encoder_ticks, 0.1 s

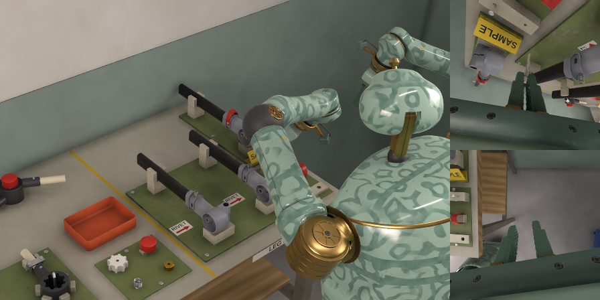R joints 123 79 -93 112 -118 102 -13, 505 -388 167, 33 9 -94, 26 -97 0, 24. L joints 125 -16 -110 77 -136 103 -97, 568 -93 119, 62 24 -74, -37 93 -1, 6. Torso joints 214. Base. Camera -529 1110 1249, 59 -56 -59, -66 -75 5
3451,2945,991,3327,703,3209,1905,24,3465,1867,791,2919,502,3223,941,6,214,0,0,2048

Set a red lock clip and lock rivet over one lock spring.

3451,2943,991,3329,701,3210,1911,24,3483,1923,822,2938,556,3256,934,0,214,0,0,2048
